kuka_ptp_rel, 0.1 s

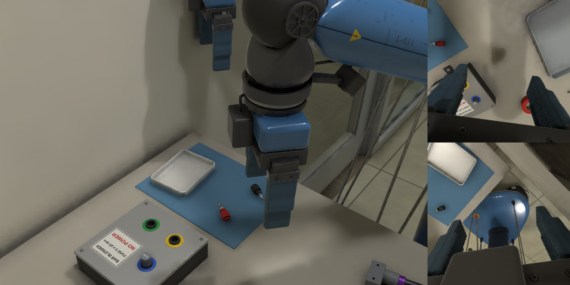R joints -17 7 106 0 -113 17, 449 -100 994, 0 0 -100, 0 -100 0, 94. L joints 6 7 104 0 -111 -10, 470 257 985, 0 0 -100, 6 100 0, 78. Torso joints 818. Camera 630 657 1369, -19 -78 -59, -97 23 1

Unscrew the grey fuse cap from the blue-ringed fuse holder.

R: PTP_REL {A1 -0.02, A2 -0.07, A3 0.13, A4 -0.01, A5 -0.03, A6 0.02}
L: PTP_REL {A1 -1.03, A2 2.61, A3 -4.77, A4 -0.03, A5 2.09, A6 -1.88}
L: GRIP(64.7)
